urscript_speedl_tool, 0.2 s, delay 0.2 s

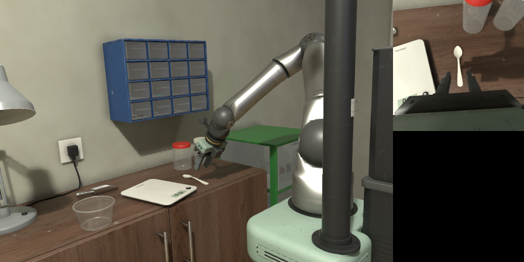R 1 334 1138, -37 83 42, 75 0 66, 37. Camera 403, -1 18 98, 100 6 0

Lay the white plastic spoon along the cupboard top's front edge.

speedl(in_tool([0.000, -0.003, 0.103, -0.01, 0.00, 0.01]), a=5)
rq_move(180)
